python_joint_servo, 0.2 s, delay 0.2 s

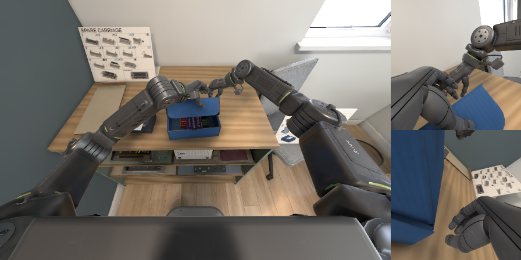R joints 73 26 -73 57 105 -57 -57, 654 -93 890, 11 10 -99, 27 95 13, 9, tips 13 28 104, 17 50 105, 3 50 105, -10 50 103, -24 52 92. L joints 51 27 -51 115 36 -64 62, 527 -39 990, 11 -56 -82, -94 22 -27, 58, tips 13 -4 104, 17 -75 106, 3 -75 105, -11 -75 102, -23 -76 91. Torso joints 679. Base. Head 0 54. Camera 127 -1 1339, 58 0 -82, 0 -100 0
right.servo_j([1.278, 0.460, -1.269, 1.001, 1.826, -0.998, -0.988])
right.gripper.move(0.009)
right.move_thumb(0.013, 0.028, 0.104)
right.move_index(0.017, 0.050, 0.105)
right.move_middle(0.003, 0.050, 0.105)
right.move_ring(-0.010, 0.050, 0.103)
right.move_little(-0.024, 0.052, 0.092)
left.servo_j([0.896, 0.464, -0.895, 2.010, 0.636, -1.122, 1.086])
left.gripper.move(0.058)
left.move_thumb(0.013, -0.004, 0.104)
left.move_index(0.017, -0.075, 0.106)
left.move_middle(0.003, -0.075, 0.105)
left.move_ring(-0.011, -0.075, 0.102)
left.move_little(-0.023, -0.076, 0.091)
torso.move(0.679)
base.move(0.000, 0.000, 0.000)
head.move(-0.001, 0.950)

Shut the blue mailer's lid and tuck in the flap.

right.servo_j([1.285, 0.281, -1.295, 0.775, 1.793, -1.085, -1.238])
right.move_thumb(0.013, 0.029, 0.105)
right.move_little(-0.023, 0.052, 0.092)
left.servo_j([0.894, 0.463, -0.896, 2.010, 0.633, -1.120, 1.085])
left.gripper.move(0.057)
left.move_thumb(0.012, -0.005, 0.105)
left.move_little(-0.023, -0.077, 0.091)
head.move(-0.001, 0.949)
